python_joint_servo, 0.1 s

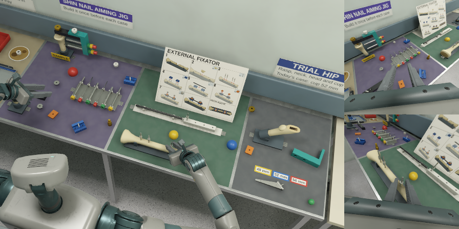R joints 28 63 -32 126 -112 54 2, 581 -253 82, 53 53 -66, 71 -71 0, 25. L joints 30 70 -10 129 -106 70 17, 582 354 233, 68 -36 -65, -47 -89 0, 42. Torso joints 648. Base. Camera -264 -429 1635, 54 12 -83, 30 -95 6
right.servo_j([0.491, 1.094, -0.555, 2.193, -1.958, 0.950, 0.042])
right.gripper.move(0.025)
left.servo_j([0.523, 1.213, -0.168, 2.258, -1.843, 1.224, 0.305])
left.gripper.move(0.042)
torso.move(0.648)
base.move(0.000, 0.000, 0.000)

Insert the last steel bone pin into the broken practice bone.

right.servo_j([0.496, 1.100, -0.552, 2.197, -1.949, 0.953, 0.043])
left.servo_j([0.522, 1.214, -0.168, 2.258, -1.844, 1.224, 0.305])
